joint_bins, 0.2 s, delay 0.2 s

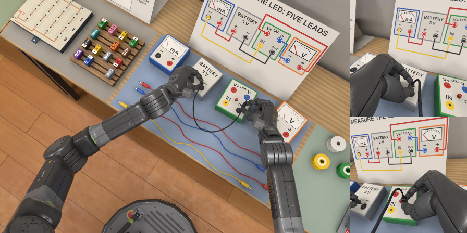R joints 67 9 -77 54 66 -28 60, 650 86 922, 0 71 -71, 100 0 0, 0, tips 16 36 123, 16 56 125, 6 45 62, -10 43 56, -22 42 51. L joints 28 31 -25 90 12 -51 83, 624 254 897, 48 -46 -75, -75 -65 -9, 0, tips 10 -37 123, 16 -56 125, 7 -45 63, -10 -43 56, -22 -41 51. Torso joints 340. Base. Camera 287 53 1873, 19 18 -96, 66 -75 -1

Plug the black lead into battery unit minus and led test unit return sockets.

128 128 128 128 128 128 128 1 128 128 128 128 128 128 128 128 128 128 128 128 128 128 128 128 128 128 129 128 127 128 0 129 128 128 128 128 128 128 128 128 128 128 128 128 128 128 128 128 128 128
